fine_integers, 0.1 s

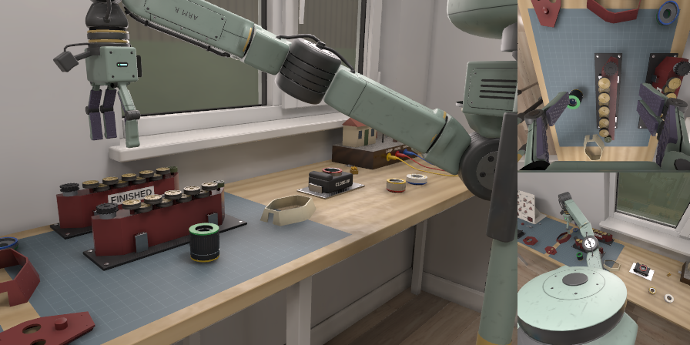R 540 567 996, 0 0 -100, 98 21 0, 100. Base. Camera -202 725 1113, 84 -49 -24, -51 -86 0
54021,56673,99638,19775,24355,3,9984,0,0,0

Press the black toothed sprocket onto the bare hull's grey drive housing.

done
